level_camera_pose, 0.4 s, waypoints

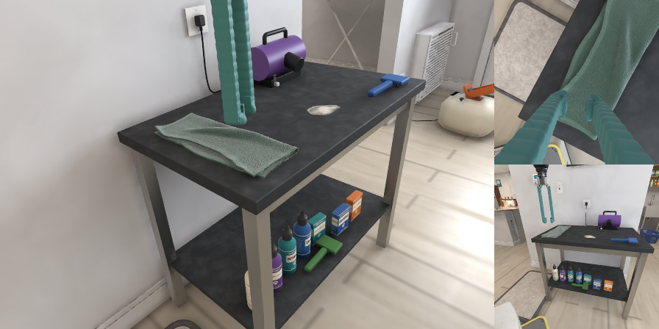R -36 291 725, 1 100 1, 36 -1 93, 34. Camera 1202, -4 51 86, 100 7 0
R491573431501600501536499593034

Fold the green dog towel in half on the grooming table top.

R496589413500600500500500600034
